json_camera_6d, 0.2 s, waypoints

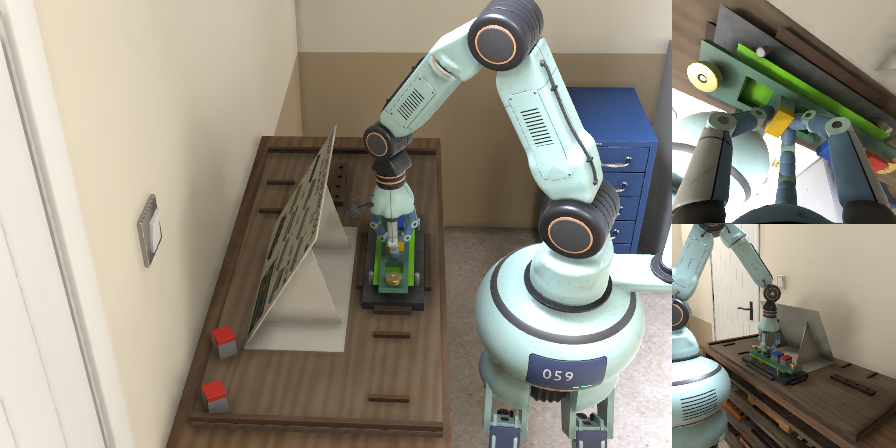R 122 45 1838, 9 85 52, 9 -53 84, 13, tips 0 -21 146, 7 10 141, -5 10 142. Base. Camera 1165, -3 -83 -56
{"arm": {"position": [0.122, 0.045, 1.838], "rotation": [-0.992, 0.027, 0.125, 0.092, -0.530, 0.843], "gripper": 0.013, "thumb": [0.000, -0.021, 0.146], "index": [0.007, 0.010, 0.141], "middle": [-0.005, 0.010, 0.142]}, "base": [0.000, 0.000, 0.000]}

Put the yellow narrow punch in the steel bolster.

{"arm": {"position": [0.123, 0.045, 1.839], "rotation": [-0.992, 0.028, 0.126, 0.092, -0.531, 0.842], "gripper": 0.020, "thumb": [0.000, -0.025, 0.145], "index": [0.011, 0.012, 0.141], "middle": [-0.009, 0.012, 0.142]}, "base": [0.000, 0.000, 0.000]}
